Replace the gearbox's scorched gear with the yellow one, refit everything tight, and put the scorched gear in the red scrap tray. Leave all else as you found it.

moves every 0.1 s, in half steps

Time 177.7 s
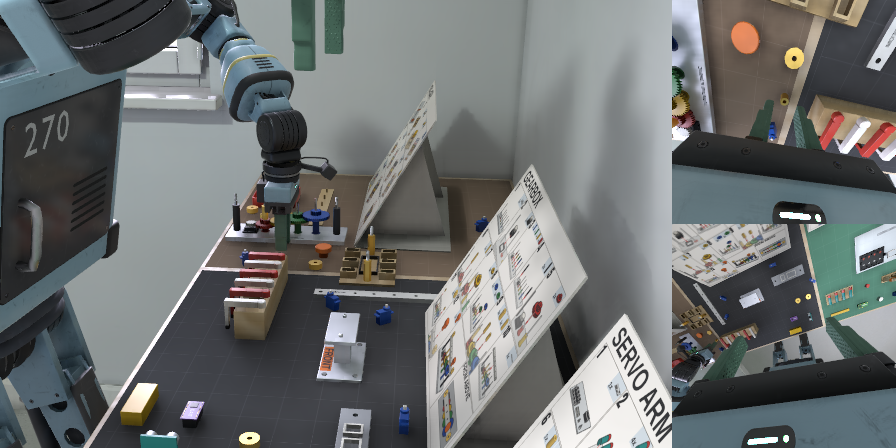C520 R498529462500600500477500403110e460508404 L477635590499600500490500401029e439533637

hold
hold
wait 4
L502508501
L502518501
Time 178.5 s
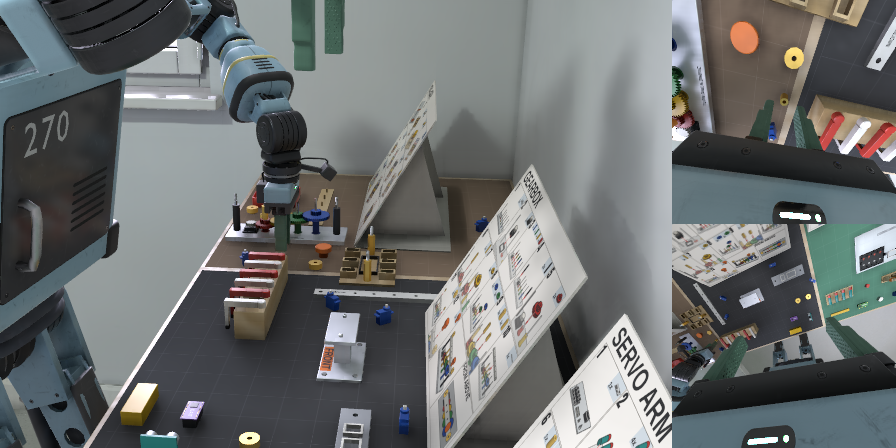C520 R498529462500600500477500403110e460508404 L477636590500600500490500401029e439533637

L500528500
L500532500
L500528500
L500520500
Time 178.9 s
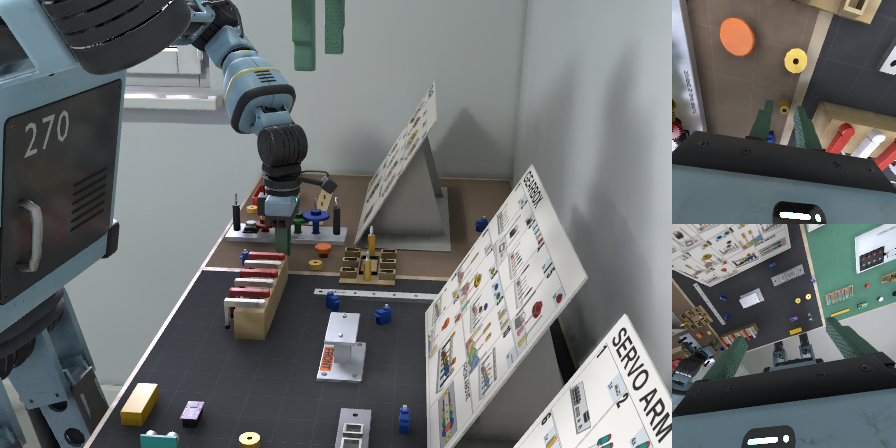C520 R498529462500600500477500403110e460508404 L478642590499600500490500401029e441537637

L500510500
hold
hold
L500500500501500498471
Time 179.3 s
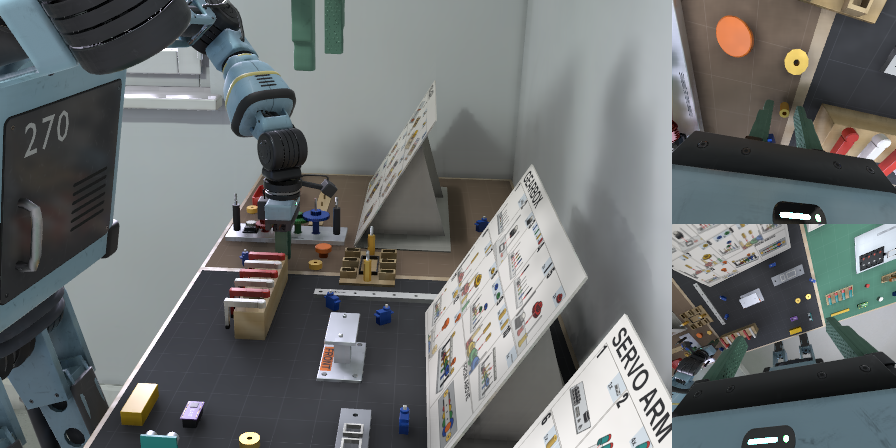C520 R498529462500600500477500403110e460508404 L478643590500600500490500401029e441538636

hold
L500500500500500500500
hold
L500494500
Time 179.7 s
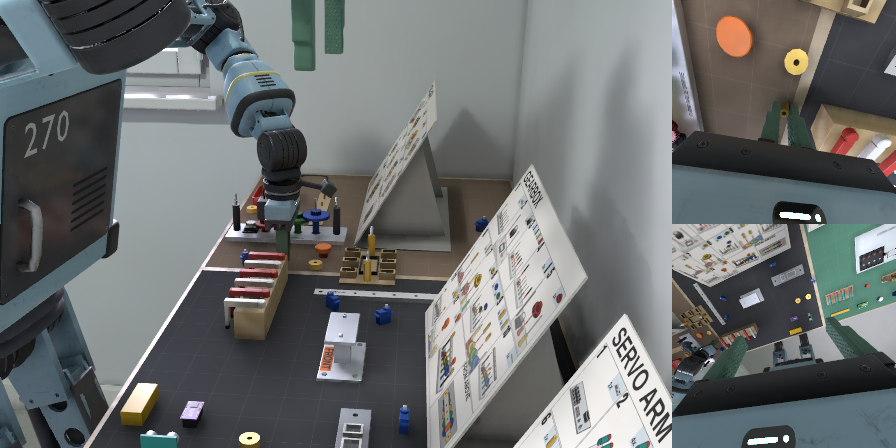C520 R498529462500600500477500403110e460508404 L477643590500600500490500401012e441538636

L500484500
L500464503
L499444509
L497430525
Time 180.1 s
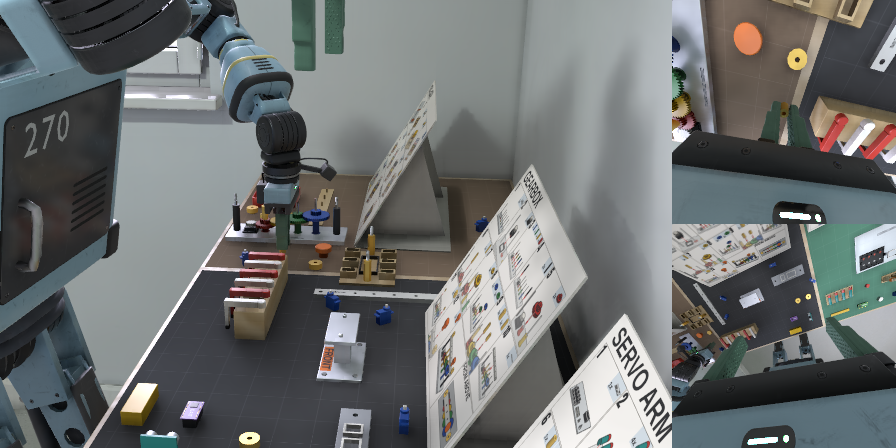C520 R498529462500600500477500403110e460508404 L477634591500600500490500401012e439533638

L496428546e452430512
L494434567e445428507
L491444577e443432503
L490458586
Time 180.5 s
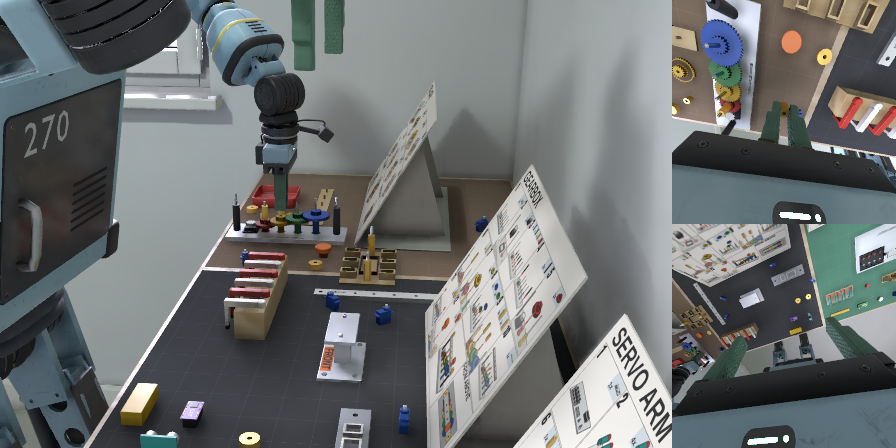C520 R498529462500600500477500403110e460508404 L476620607500600500490500401012e427517639

L490474592
L492488593
L492496586
L492500569
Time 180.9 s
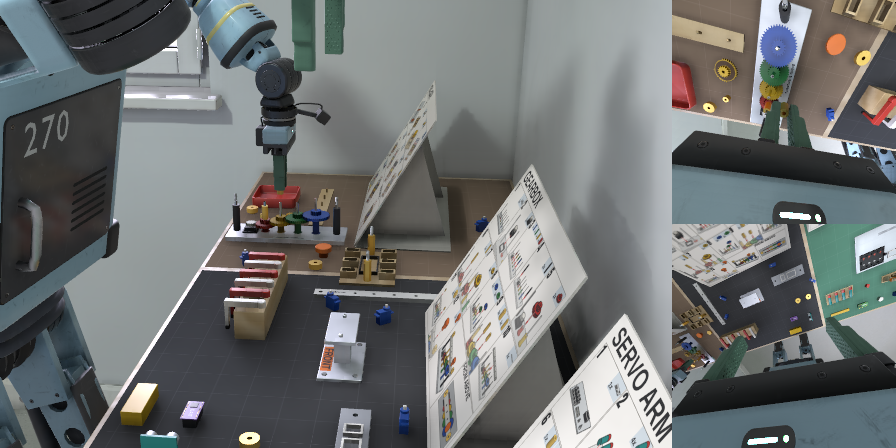C520 R498529462500600500477500403110e460508404 L474618626500600500490500401012e421509638

L494500545
L497498525
hold
hold
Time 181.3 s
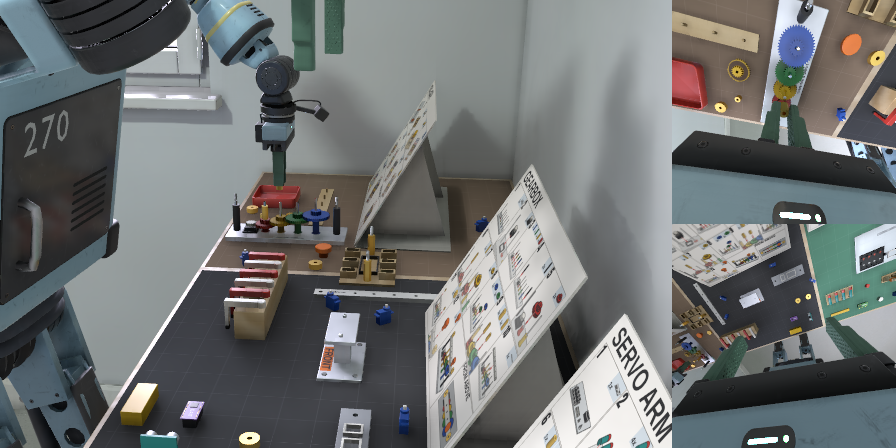C520 R498529462500600500477500403110e460508404 L474618630500600500490500401012e419508638

hold
hold
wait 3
L500512500
L501522498
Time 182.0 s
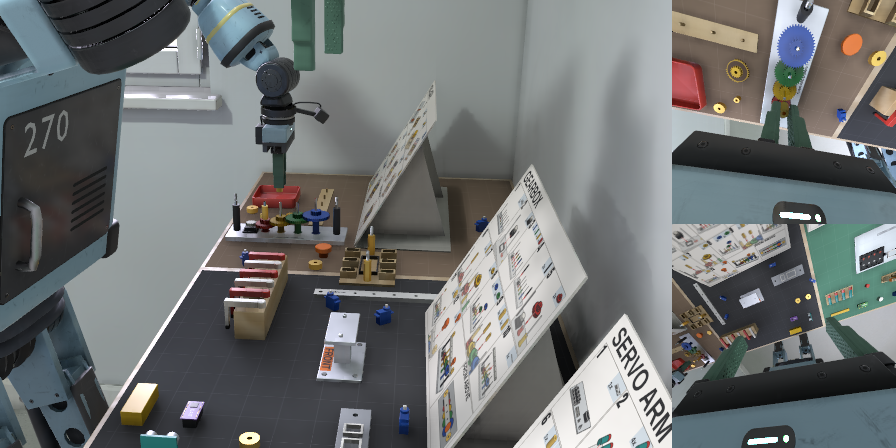C520 R498529462500600500477500403110e460508404 L474619630500600500490500401012e420509638

L501528498
L501528498
L501522498
L500516500
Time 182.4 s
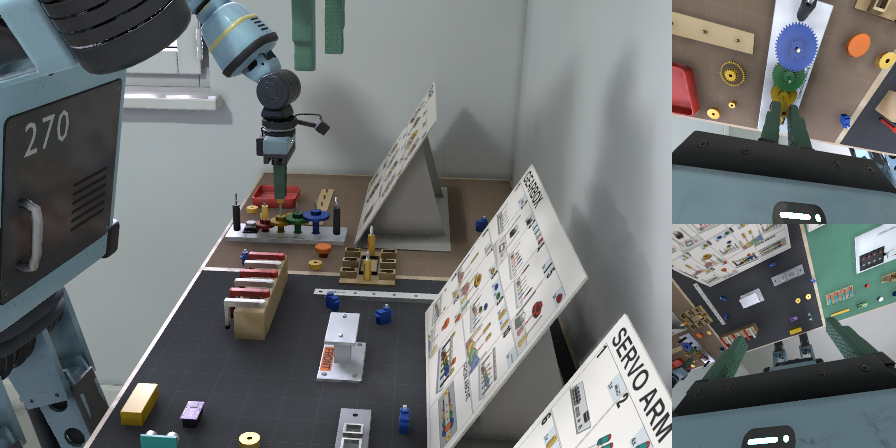C520 R498529462500600500477500403110e460508404 L474625630500600501490501401012e423512639

hold
L500504500
hold
hold
L500506500
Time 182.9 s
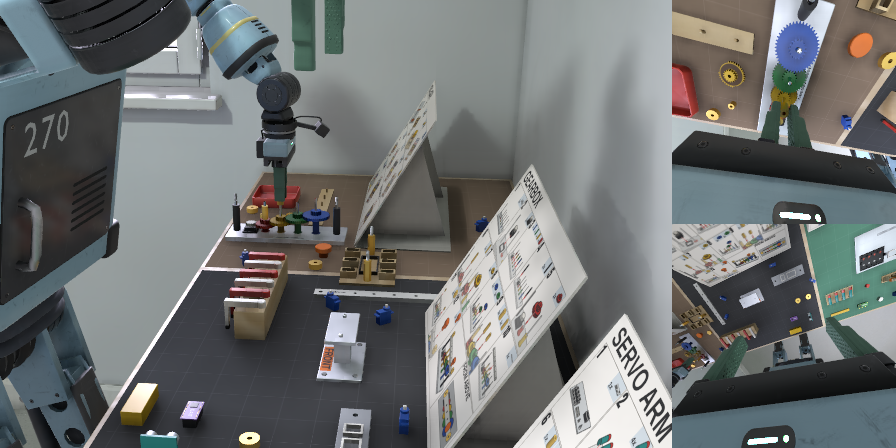C520 R498529462500600500477500403110e460508404 L474626630500600500490500401012e424513639

L500514500
L500524500
L500528500
L500522500
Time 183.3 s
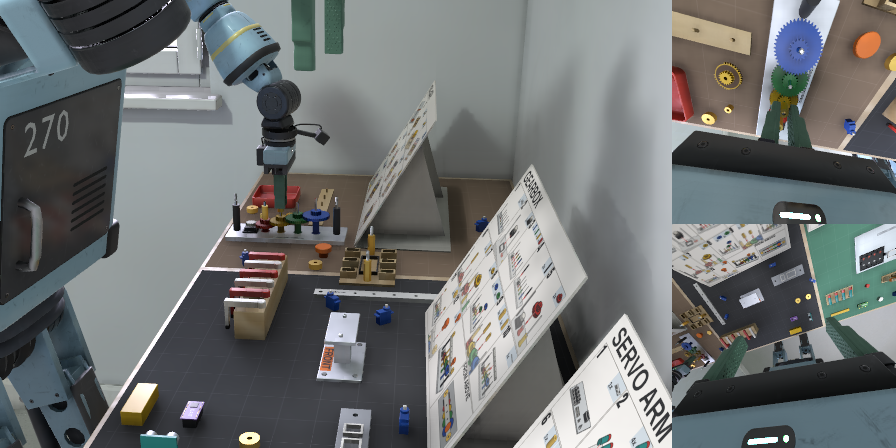C520 R498529462500600500477500403110e460508404 L474630630500600501490501401012e426515639

L500514500
L500508500
hold
hold
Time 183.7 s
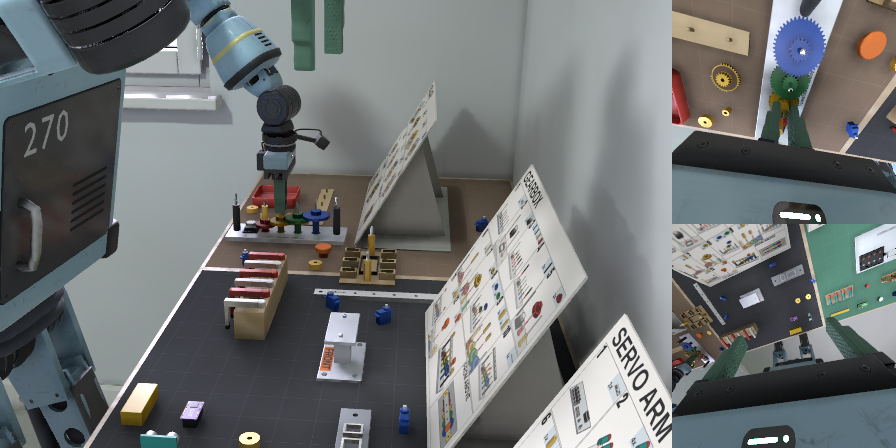C520 R498529462500600500477500403110e460508404 L474632630500600500490500401012e427517639

L500502500499500502515
L500502500499500502513
hold
hold
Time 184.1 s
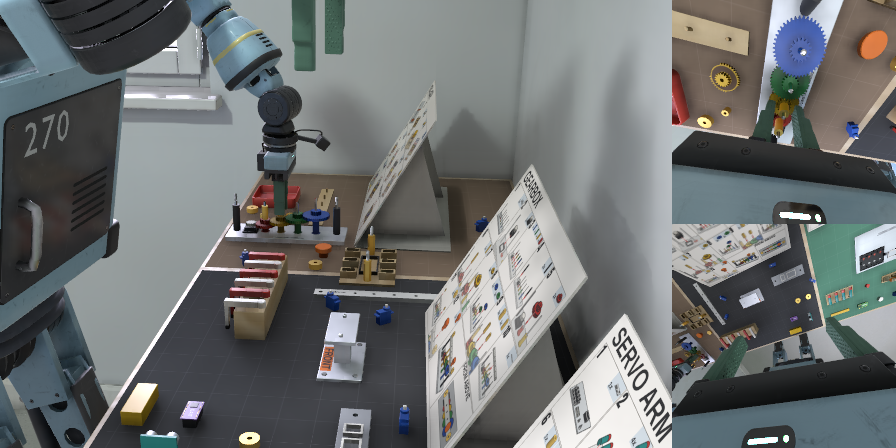C520 R498529462500600500477500403110e460508404 L474632630499600500490500401025e427517639

L500496500
L500486500
L500474500
L499456502e474476498
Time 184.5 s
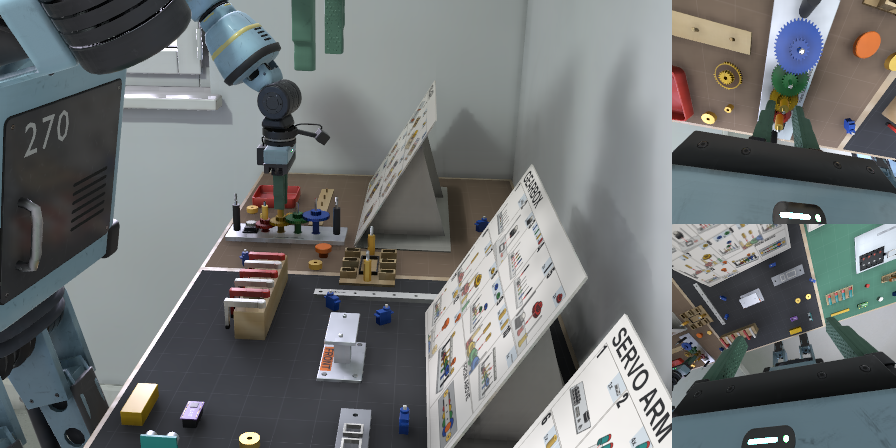C520 R498529462500600500477500403110e460508404 L474628630499600500490500401025e425515639

L496446505500500500504
L489460522
L481480543498500499500
L471494568
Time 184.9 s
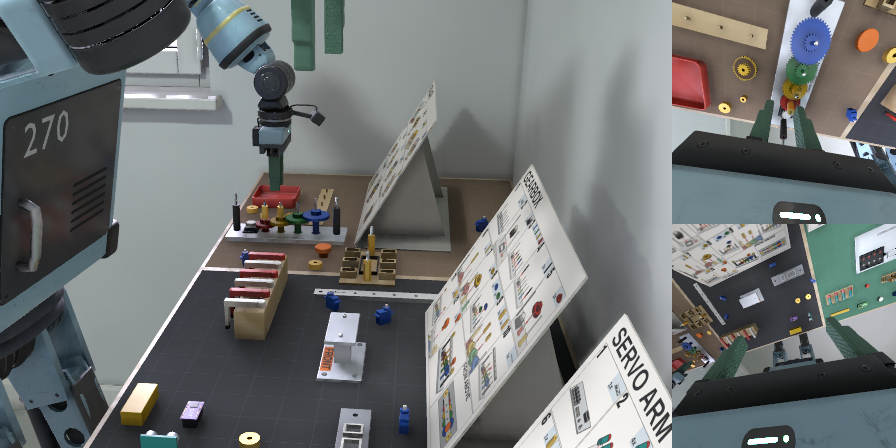C520 R498529462500600500477500403110e460508404 L471621637500600500490500401029e419509638

L462502584
L460518582
L465538573
L477560552
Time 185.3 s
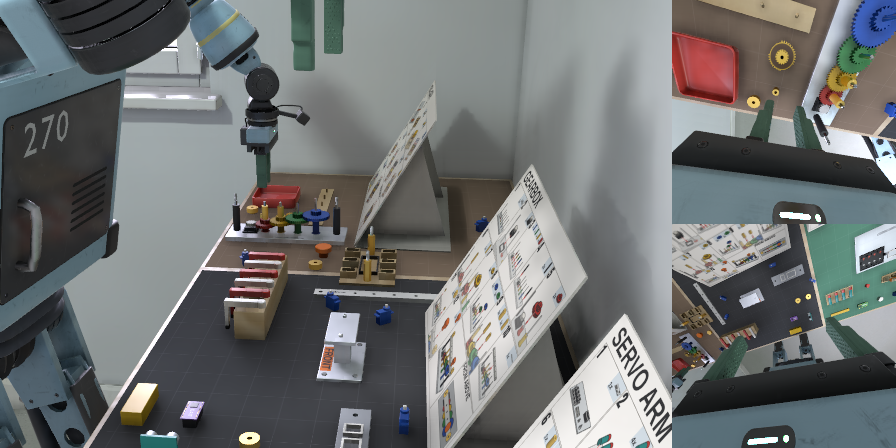C520 R498529462500600500477500403110e460508404 L463627654500600499490499401029e417510639

L489570529
L495558511
L499536502
L500516500
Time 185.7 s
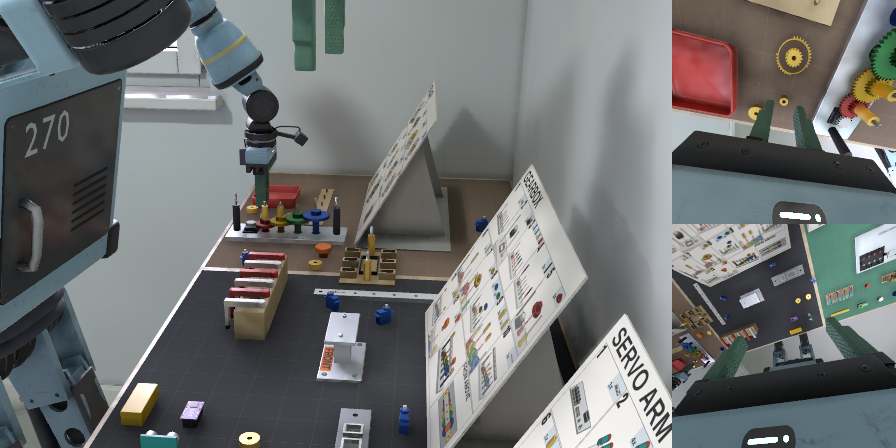C520 R498529462500600500477500403110e460508404 L462637656500600499490499401029e422518640

hold
hold
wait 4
L500508500
L500516500
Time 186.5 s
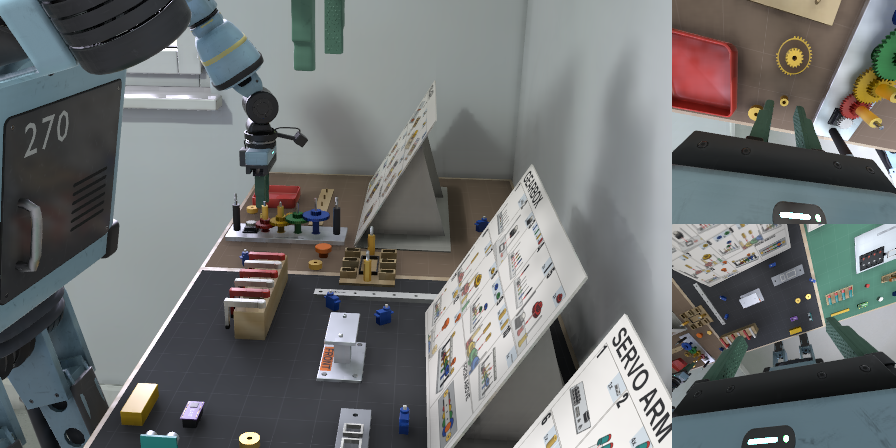C520 R498529462500600500477500403110e460508404 L462638656500600500490500401029e423518640

L500526500
L502532501
L500528500
L500518500
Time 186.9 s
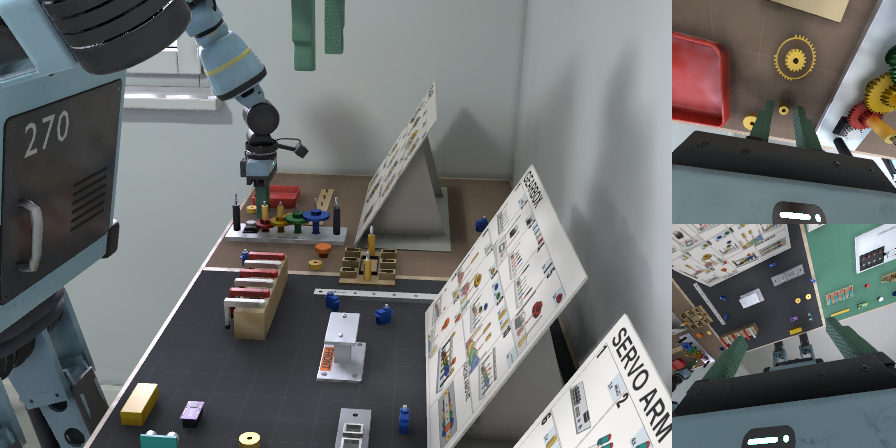C520 R498529462500600500477500403110e460508404 L462644656500600500490500401029e426523640

L500510500
hold
hold
L500500500500500500471
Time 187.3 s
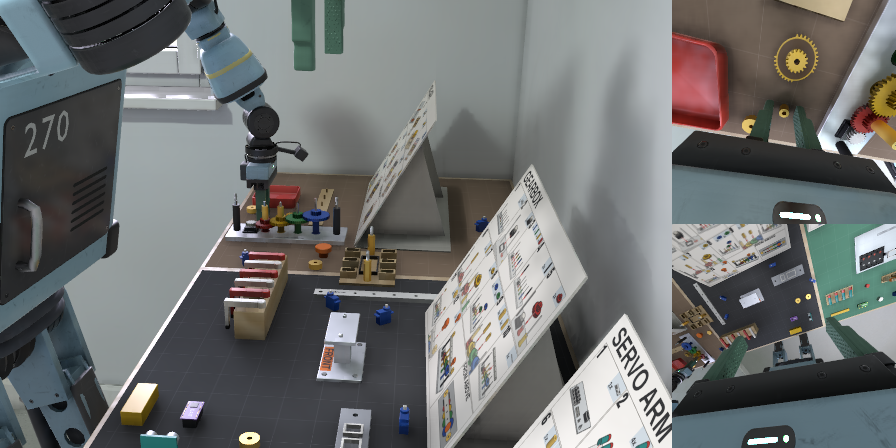C520 R498529462500600500477500403110e460508404 L462645656500600500490500401029e427524640

hold
hold
hold
L500498500
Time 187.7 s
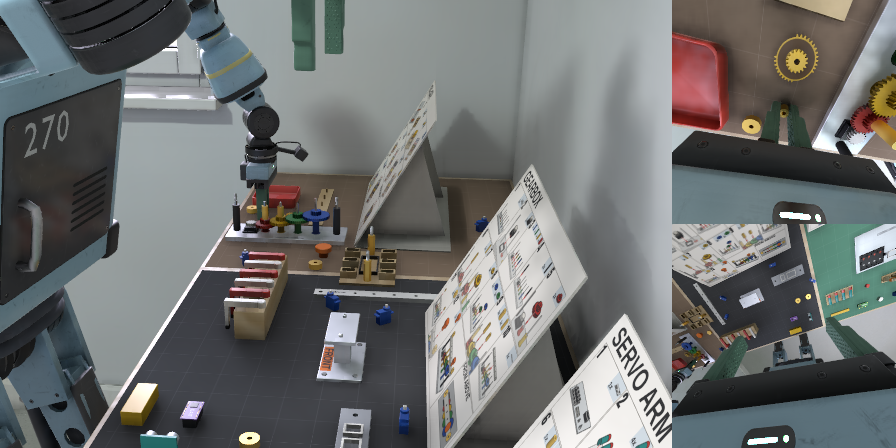C520 R498529462500600500477500403110e460508404 L462645656500600500490500401012e427524640

L500488500
L500474500
L498452499
L501432498
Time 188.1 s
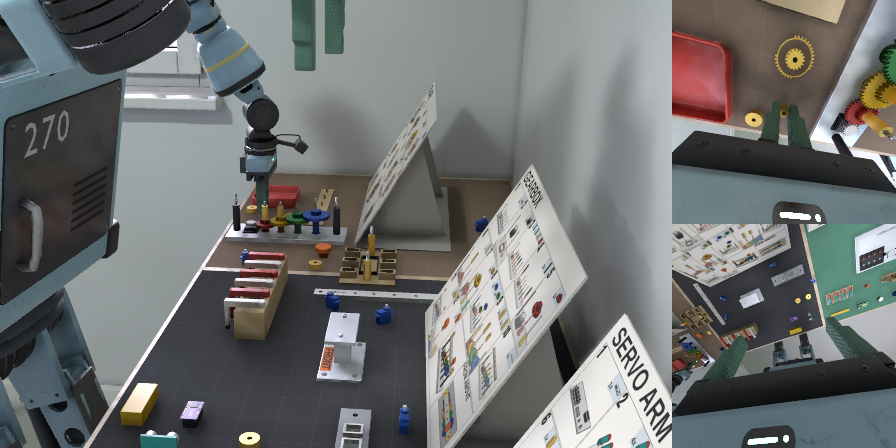C520 R498529462500600500477500403110e460508404 L462640656500600500490500401012e424519640

L506418492e455450494
L514416481e459454492
L528432461e477466494
L543454444
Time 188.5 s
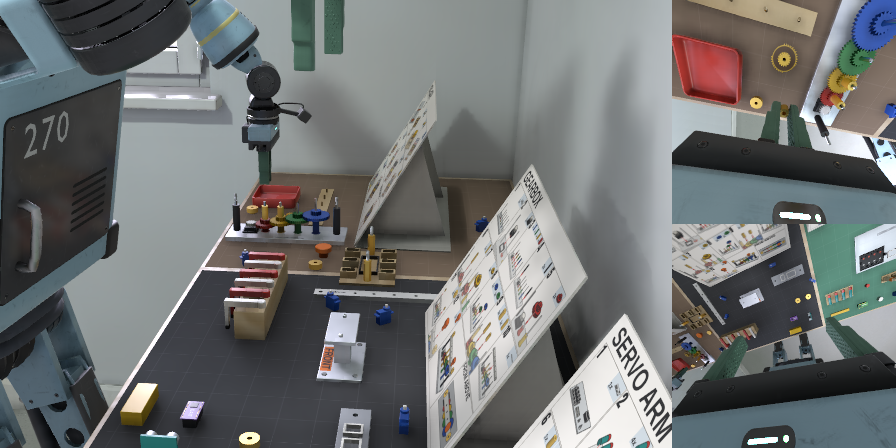C520 R498529462500600500477500403110e460508404 L465622652500600500490500401012e416509638

L555478431
L558496426
L556502429
L547500438
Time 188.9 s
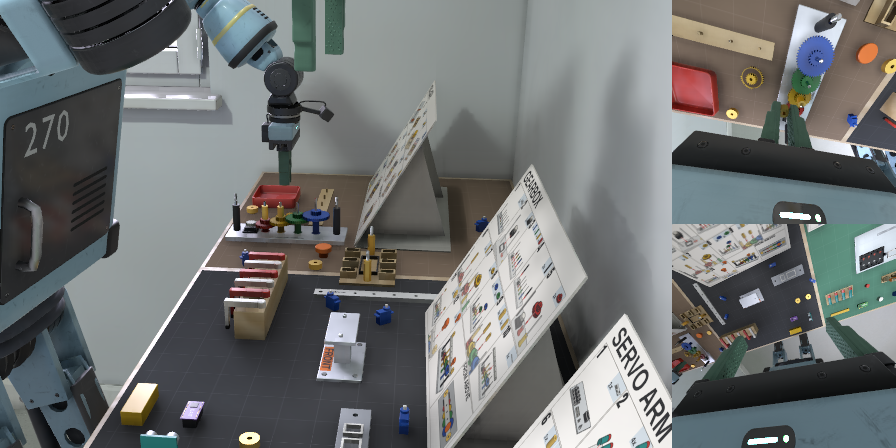C520 R498529462500600500477500403110e460508404 L477620636500600500490500401012e421511639

L533500455
L520500472
L509500487
hold
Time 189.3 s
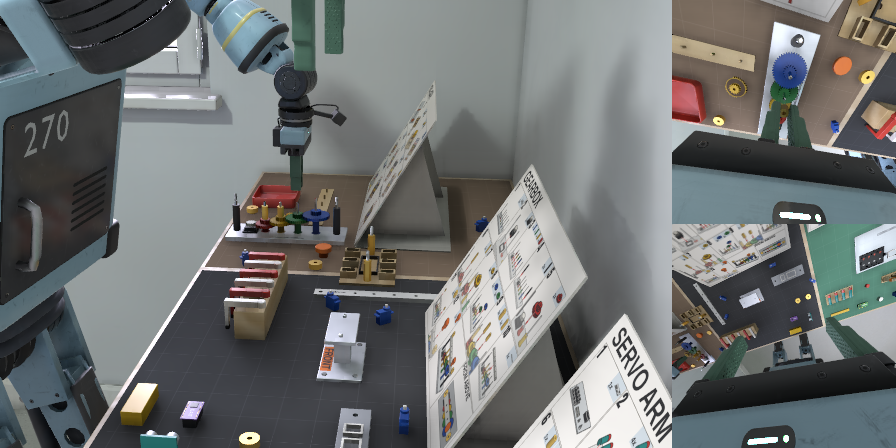C520 R498529462500600500477500403110e460508404 L482620629500600500490500401012e424514639

hold
L500500500
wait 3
L502510501
L502522501
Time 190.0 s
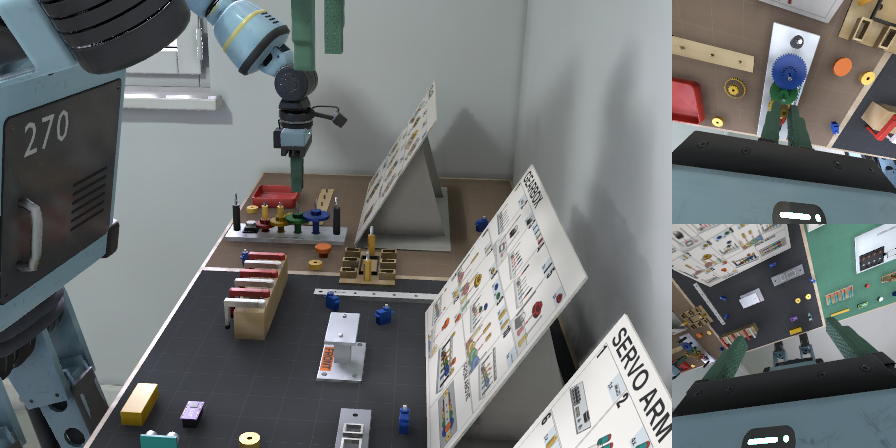C520 R498529462500600500477500403110e460508404 L483621629500600499490500401012e425515639

L502528501
L502528501
L499524502
L498516499
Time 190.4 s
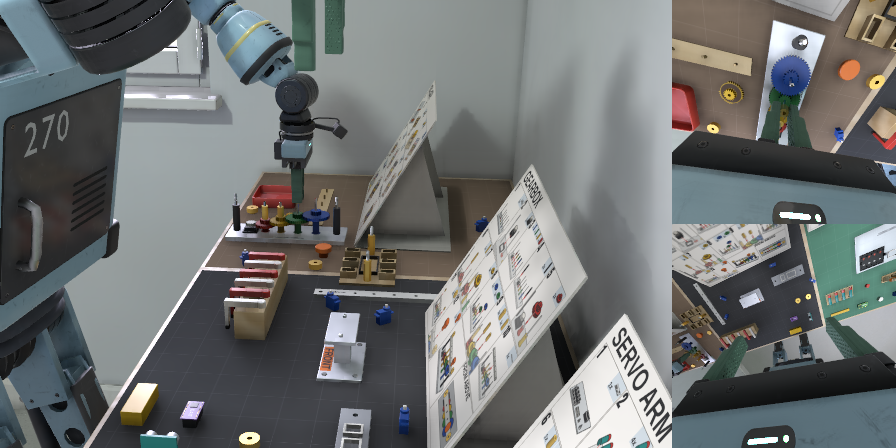C520 R498529462500600500477500403110e460508404 L483626629500600499490499401012e428518639

L498508499
L500504500
hold
hold
L500510500
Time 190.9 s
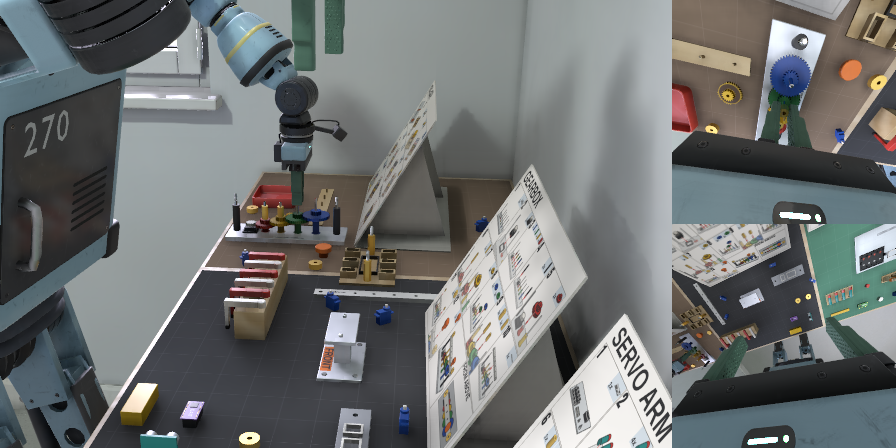C520 R498529462500600500477500403110e460508404 L483627629500600499490499401012e428518639

L500520500
L500524500
L502518501
L500510500
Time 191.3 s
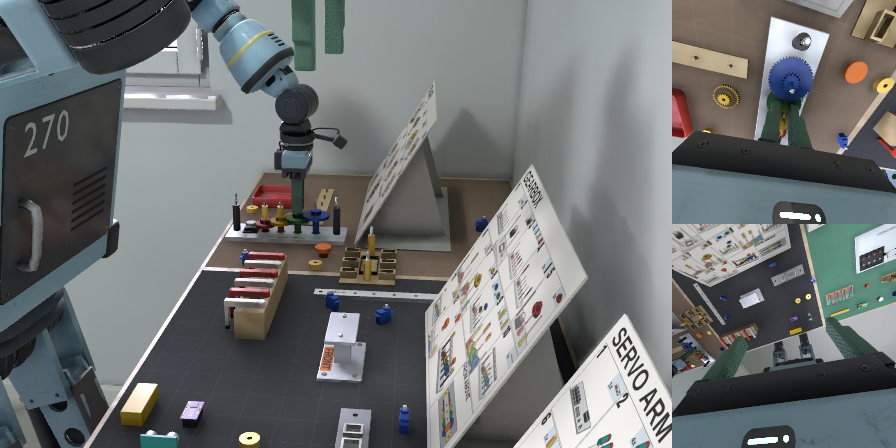C520 R498529462500600500477500403110e460508404 L483632629500600499490499401012e430521639

hold
hold
L500502500502500501514
L500502500502500501513
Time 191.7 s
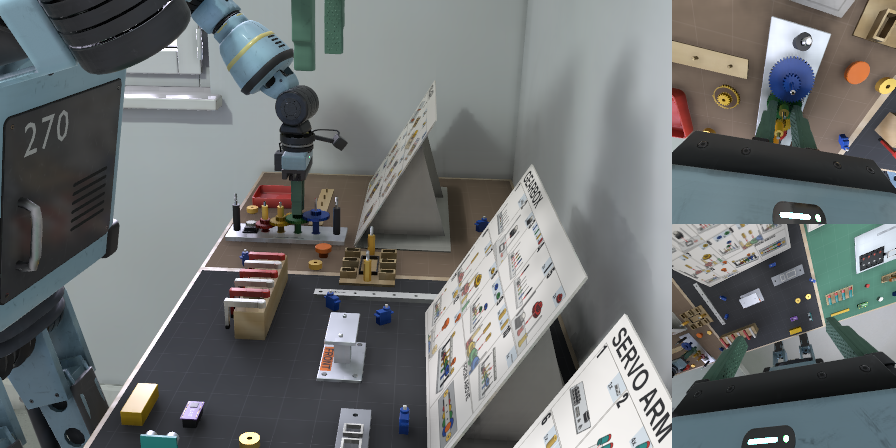C520 R498529462500600500477500403110e460508404 L483632629500600500490500401025e430521639

hold
hold
L500492500
L500480500
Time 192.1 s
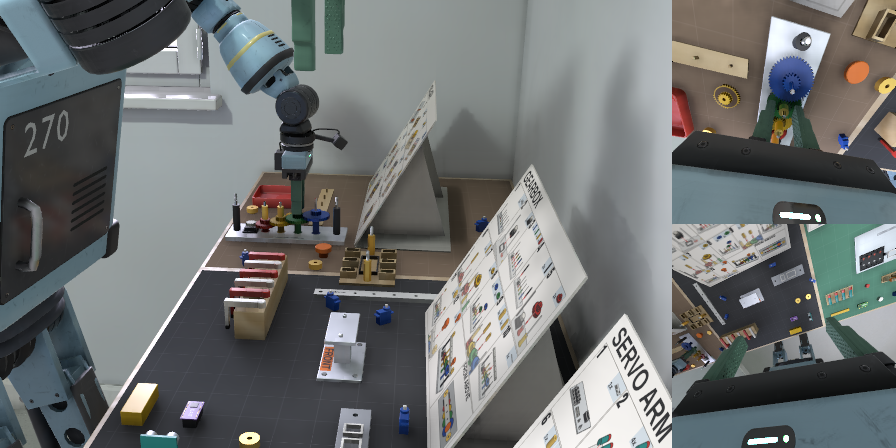C520 R498529462500600500477500403110e460508404 L483631629500600500490500401025e430521639

L500464500
L501450498
L508452486500500500513
L519470467
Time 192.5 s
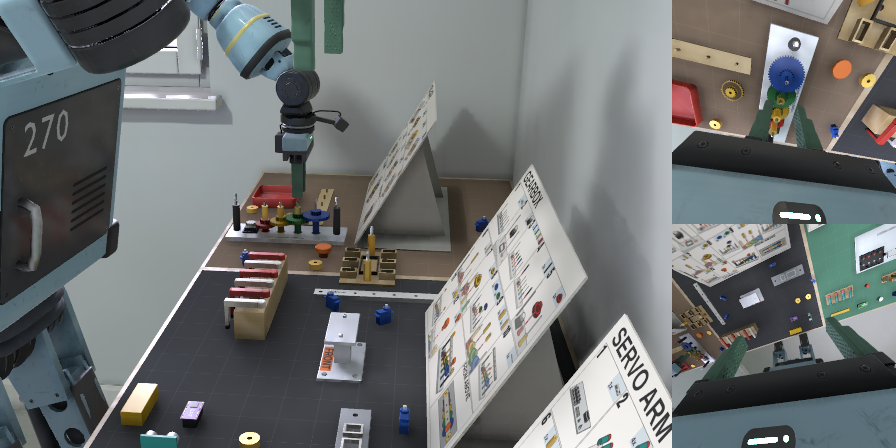C520 R498529462500600500477500403110e460508404 L484621627500600500490500401037e427516639

L530488445
L541498426
L549500412
L551500409
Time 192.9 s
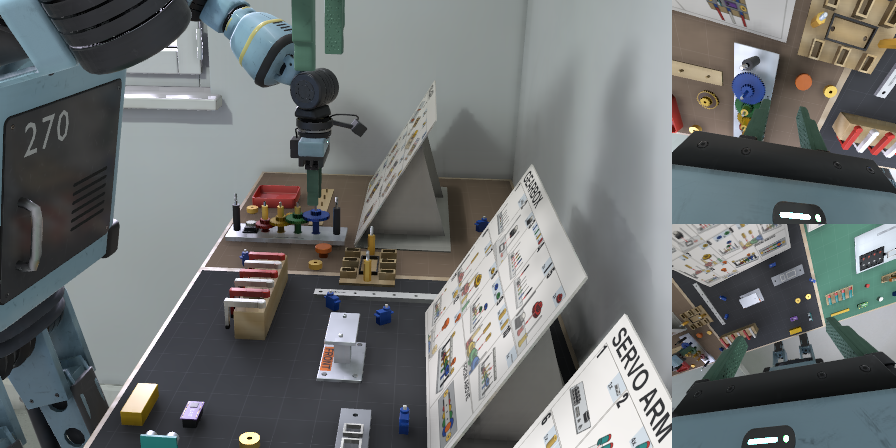C520 R498529462500600500477500403110e460508404 L493621610500600500490500401038e433523639

L551500409
L551500409
L550502407
L550502407
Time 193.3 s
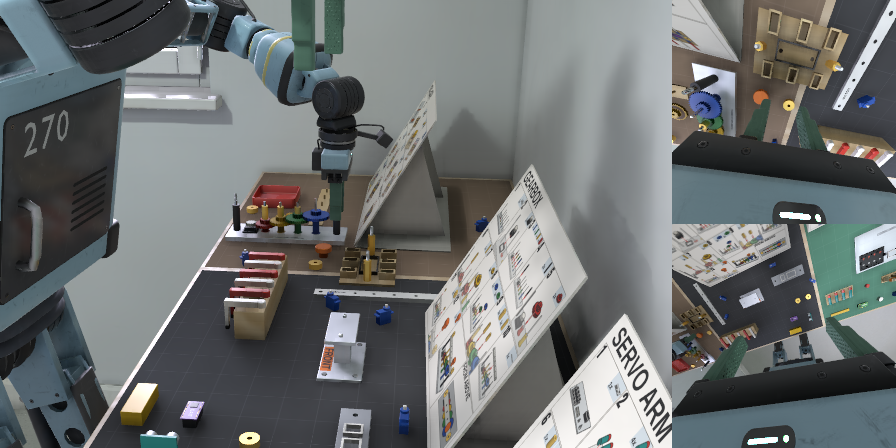C520 R498529462500600500477500403110e460508404 L504621590500600500490500401038e445537635

L552500407e567558462
L552500407
L551500409
L548502409
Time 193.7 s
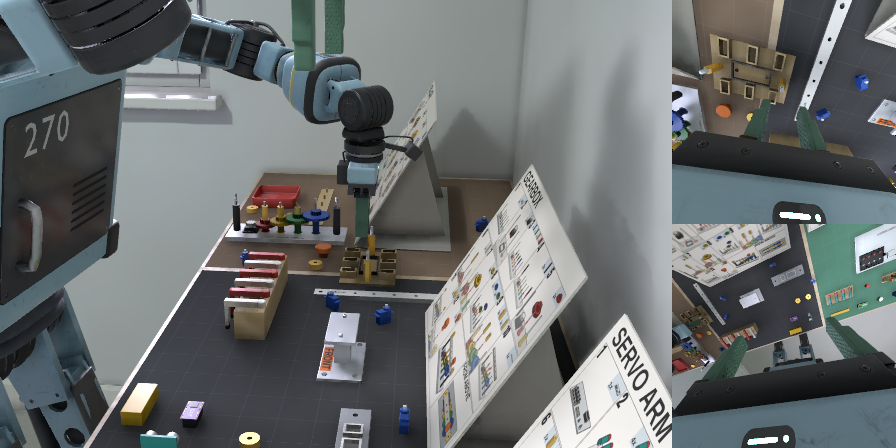C520 R498529462500600500477500403110e460508404 L515621570500600500490500400038e460550625

L543510420
L533528437
L521548461
L510568483
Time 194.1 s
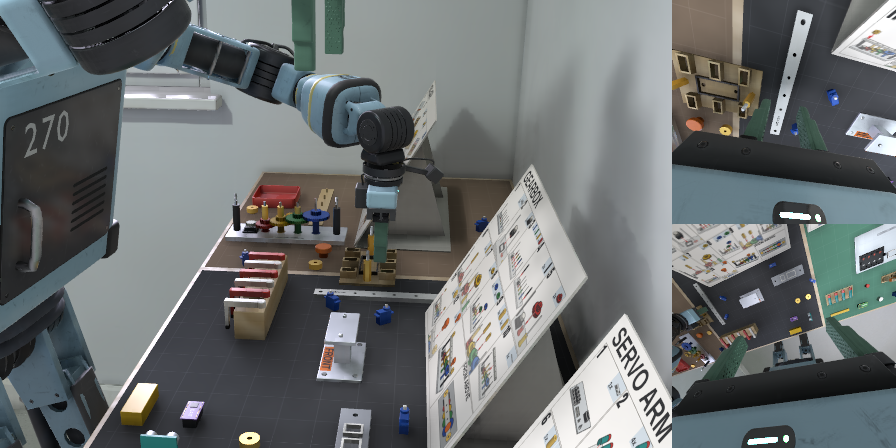C520 R498529462500600500477500403110e460508404 L521628558500600500490500400038e469559614

L502568497
L500550500
L500526500
hold
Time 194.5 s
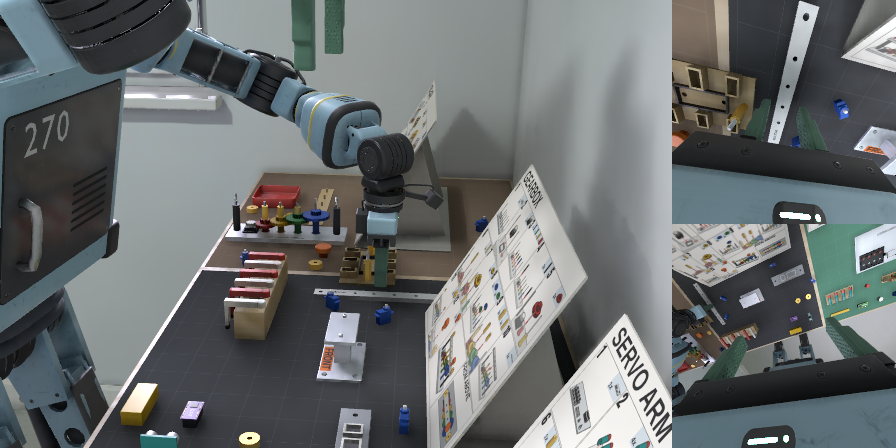C520 R498529462500600500477500403110e460508404 L522638558500600500490500400038e469563611

hold
L499500502
hold
hold
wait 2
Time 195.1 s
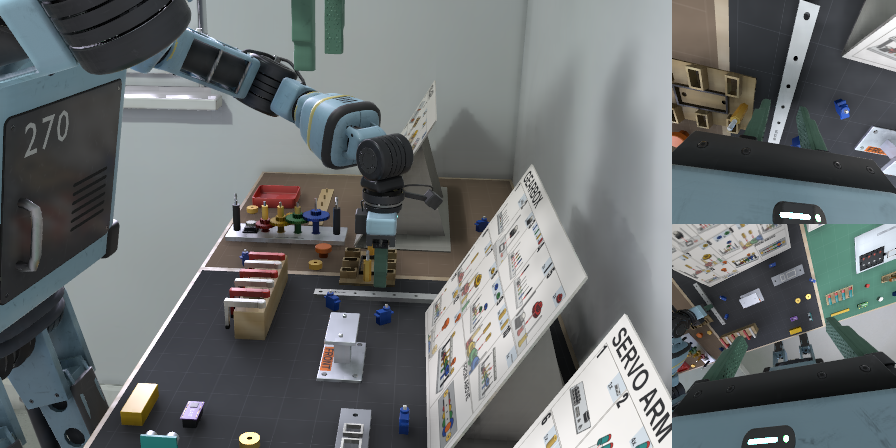C520 R498529462500600500477500403110e460508404 L521638558500600500490500400038e469563611

L500508500
L502516501
L501528498
L501532498
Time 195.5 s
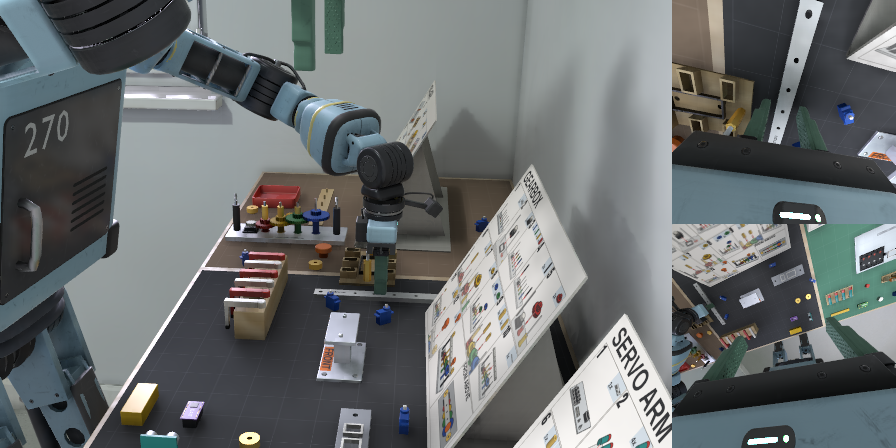C520 R498529462500600500477500403110e460508404 L522642557500600500490500401038e469565610

L500528500
L500520500
L500512500
hold
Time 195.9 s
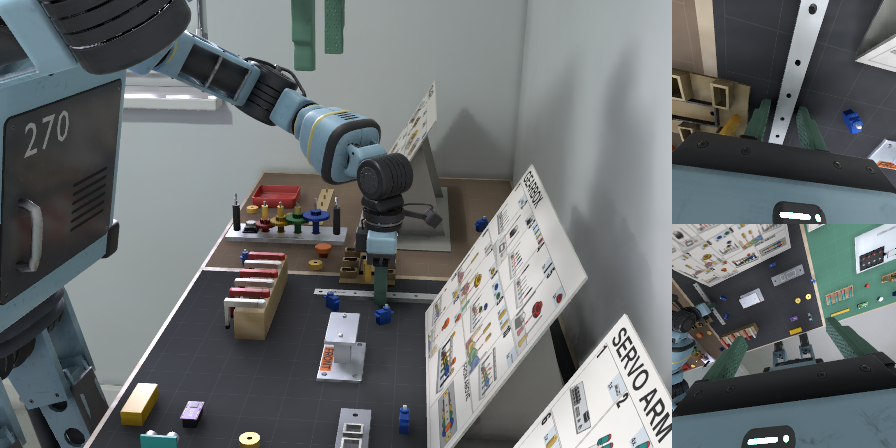C520 R498529462500600500477500403110e460508404 L522646558500600500490500400038e469567609

hold
L500498500500500500472
hold
hold
hold
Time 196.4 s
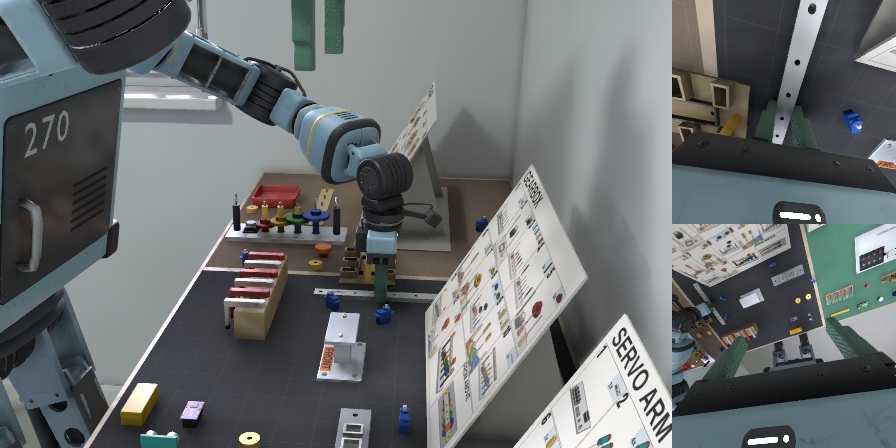C520 R498529462500600500477500403110e460508404 L522646558500600500490500400021e469567609

L500498500
L500488500
L500472500
L500446500e504472515
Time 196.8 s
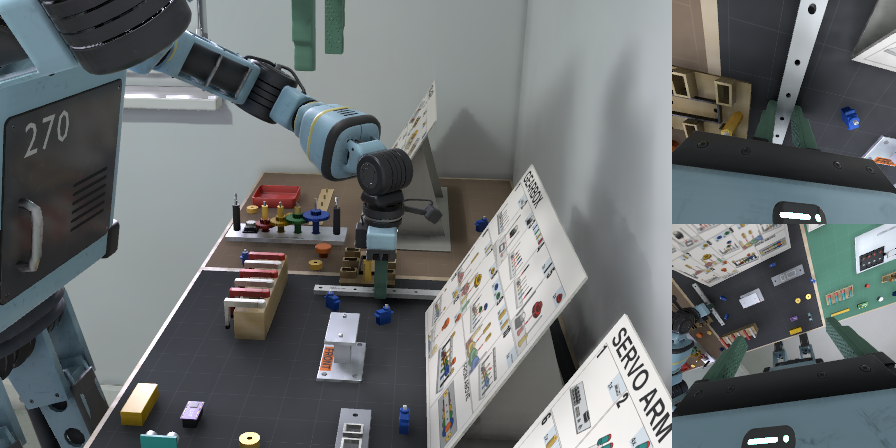C520 R498529462500600500477500403110e460508404 L522643558500600500490500400021e469566610

L500422500
L499412504
L493416510
L479438529
